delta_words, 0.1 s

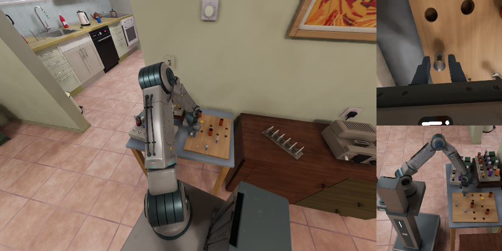R 23 724 590, 0 100 0, 94 0 -35, 32. Base. Head -67 47. Camera 772, 0 73 68, 100 0 0

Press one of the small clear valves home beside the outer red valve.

R left 1 up 1 tipaway 0 B500500500 E500500
